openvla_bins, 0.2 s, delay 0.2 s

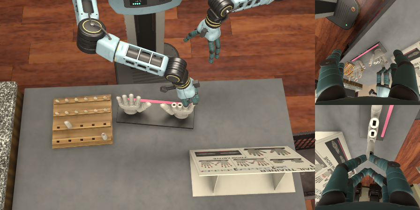R 135 -22 1337, 34 43 84, -2 -89 46, 0, tips 18 -8 130, 19 8 130, -19 5 130, -19 -4 130. L 172 -224 1338, -18 52 84, 71 66 -25, 112, tips 18 66 131, 19 -66 131, -19 -66 131, -19 66 131. Base. Camera 1445, 0 -36 -93

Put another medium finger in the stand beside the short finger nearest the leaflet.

127 130 132 128 128 128 0 128 128 128 128 128 129 128 128 128 128 128 128 128 128 128 128 128 128 255 128 128 128 128 128 128 128 128 128 128 128 128 128 128 128
